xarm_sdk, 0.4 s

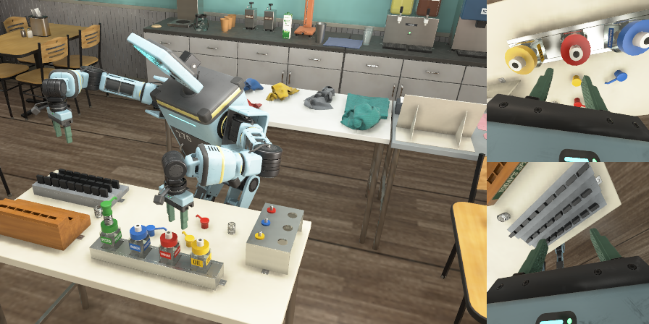R 531 -302 251, 0 0 -100, 1 -100 0, 75. L 521 395 187, 0 1 -100, 2 -100 -1, 50. Base. Camera 1230 1304 1049, -65 -58 -49, -68 74 3
right.set_servo_cartesian([530.9, -302.3, 251.2, 180.0, -0.2, 0.6])
right.set_gripper_position(576)
left.set_servo_cartesian([521.0, 395.0, 186.9, -179.7, 0.1, 1.3])
left.set_gripper_position(386)
base.move(0.0, 0.0, 0.0)

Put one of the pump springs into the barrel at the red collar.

right.set_servo_cartesian([530.8, -302.3, 251.7, 180.0, -0.2, 0.6])
left.set_servo_cartesian([530.2, 294.6, 174.5, -179.9, 0.4, 7.0])
base.move(0.1, 0.3, 0.0)
